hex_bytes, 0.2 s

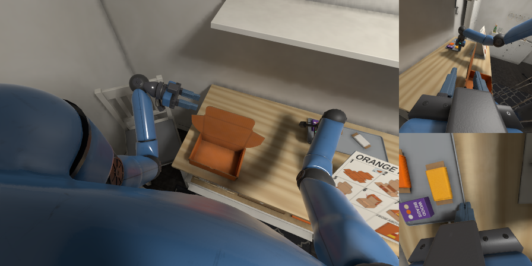R 597 747 359, 25 97 -4, -32 5 -95, 3. L -16 493 419, 95 24 -18, -18 -2 -98, 40. Base. Camera 767, 0 87 49, 100 0 0

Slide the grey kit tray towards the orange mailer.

67E8D67958457F074FFF280080080080080080091C800800800
